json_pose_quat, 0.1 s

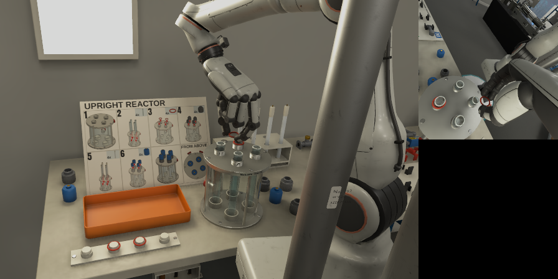R 401 163 284, 0 1 -100, -71 -71 -1, 22, tips 21 44 177, 34 86 178, 9 88 178, -14 58 91, -30 56 82. Base. Camera -405 374 642, 89 -16 -42, -15 -99 7
{"arm": {"position": [0.401, 0.163, 0.284], "rotation": [0.007, -0.923, 0.384, 0.002], "gripper": 0.022, "thumb": [0.021, 0.044, 0.177], "index": [0.034, 0.086, 0.178], "middle": [0.009, 0.088, 0.178], "ring": [-0.014, 0.058, 0.091], "little": [-0.030, 0.056, 0.082]}, "base": [0.000, 0.000, 0.000]}

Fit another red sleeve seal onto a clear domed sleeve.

{"arm": {"position": [0.415, 0.121, 0.300], "rotation": [-0.001, -0.923, 0.385, -0.001], "gripper": 0.021, "thumb": [0.021, 0.044, 0.176], "index": [0.033, 0.085, 0.178], "middle": [0.009, 0.087, 0.178], "ring": [-0.014, 0.058, 0.092]}}
